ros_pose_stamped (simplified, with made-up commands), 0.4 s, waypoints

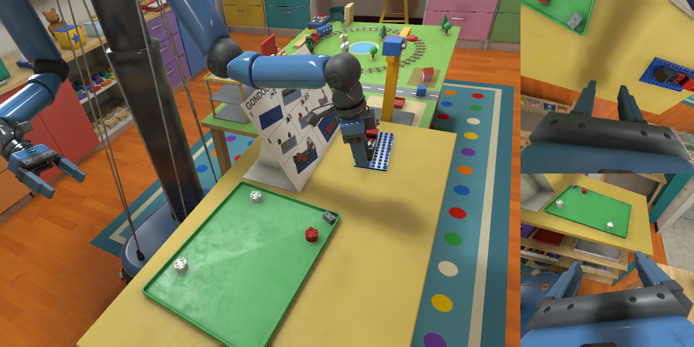R 417 -38 184, 33 78 -53, 92 -15 35, 94. L 339 695 163, 1 24 -97, -98 20 4, 41. Base. Camera 1035 551 709, -76 -12 -64, -6 99 -12
right_pose: {position: {x: 0.4172, y: -0.0380, z: 0.1840}, orientation: {x: -0.610, y: -0.627, z: -0.451, w: 0.175}}
right_gripper: {position: 0.0940}
left_pose: {position: {x: 0.3386, y: 0.6952, z: 0.1625}, orientation: {x: -0.626, y: 0.770, z: 0.089, w: 0.080}}
left_gripper: {position: 0.0409}
base: {forward: 0.0000, left: 0.0000, turn_left: 0.000}

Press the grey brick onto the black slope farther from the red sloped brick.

right_pose: {position: {x: 0.4171, y: -0.0380, z: 0.1839}, orientation: {x: -0.610, y: -0.627, z: -0.452, w: 0.176}}
left_pose: {position: {x: 0.3885, y: 0.6421, z: 0.1161}, orientation: {x: -0.818, y: 0.567, z: 0.079, w: 0.052}}
